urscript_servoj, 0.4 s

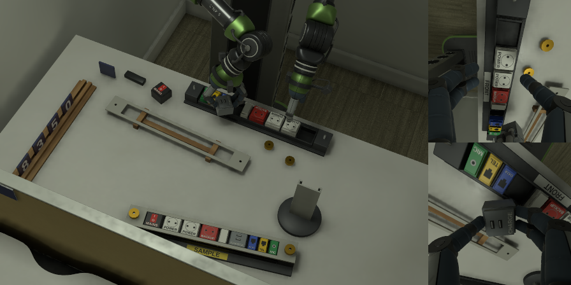R joints -62 -3 79 -34 -98 -57, 275 21 98, 0 0 -100, -52 86 0, 40, tips 0 -28 145, 12 29 146, -12 28 147. L joints 3 -40 107 12 -28 163, 240 217 113, 0 -1 -100, 100 -10 0, 60, tips 0 39 145, 12 -38 147, -12 -38 146. Torso joints 825. Base. Camera 1329 262 1543, -53 -13 -84, -30 95 4
servoj([-1.0888, -0.0544, 1.3830, -0.5882, -1.7092, -0.9926]) # right
rq_move(175) # right
set_thumb([0.000, -0.028, 0.145]) # right
set_index([0.012, 0.029, 0.146]) # right
set_middle([-0.012, 0.028, 0.147]) # right
servoj([0.0445, -0.6974, 1.8665, 0.2081, -0.4801, 2.8496]) # left
rq_move(134) # left
set_thumb([0.000, 0.039, 0.145]) # left
set_index([0.012, -0.038, 0.147]) # left
set_middle([-0.012, -0.038, 0.146]) # left
set_torso([0.825])
set_base([0.000, 0.000, 0.0000])

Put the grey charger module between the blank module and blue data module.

servoj([-1.2715, -0.1778, 1.4877, -0.7227, -1.3092, -1.4816]) # right
rq_move(205) # right
set_thumb([0.000, -0.014, 0.140]) # right
set_index([0.012, 0.017, 0.144]) # right
set_middle([-0.012, 0.015, 0.144]) # right
servoj([0.0461, -0.6971, 1.8662, 0.2107, -0.4803, 2.8461]) # left
